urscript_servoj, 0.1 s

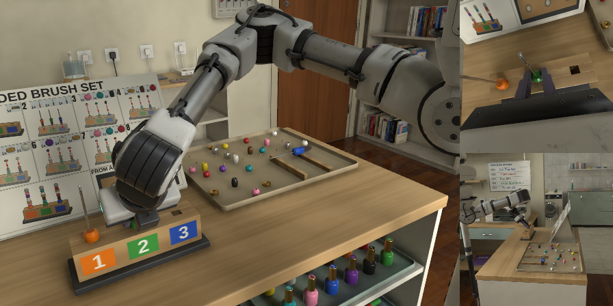R joints -16 106 -105 117 66 -99 132, 534 410 84, 69 -1 -73, -1 -100 1, 21. Torso joints 654. Base. Camera -18 516 426, 81 -44 -39, -49 -87 -3
servoj([-0.2733, 1.8510, -1.8314, 2.0392, 1.1529, -1.7355, 2.3070])
rq_move(206)
set_torso([0.654])
set_base([0.000, 0.000, 0.0000])

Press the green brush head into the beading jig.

servoj([-0.2682, 1.8517, -1.8258, 2.0385, 1.1561, -1.7330, 2.3010])
rq_move(171)
set_base([0.000, 0.000, 0.0001])
